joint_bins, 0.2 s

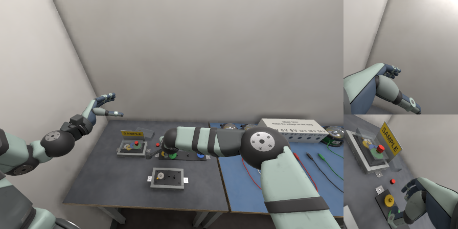R joints 108 -14 65 83 49 14 -20, 478 168 61, 0 0 -100, 88 48 0, 27, tips 13 12 90, 13 66 92, 5 37 62, -8 34 55. L joints 170 29 -55 143 -78 25 -12, 445 333 336, 75 -62 -22, -66 -71 -26, 81, tips 13 10 103, 18 -89 104, 3 -89 105, -11 -90 102. Torso joints 686. Base. Camera 135 27 627, 72 21 -66, 28 -96 0

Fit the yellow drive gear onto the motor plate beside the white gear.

125 128 126 122 124 127 122 84 128 128 128 128 128 128 128 128 128 128 128 128 128 128 128 128 128 128 128 255 128 128 128 128 128 128 128 128 128 128 128 128 128 128 128 128
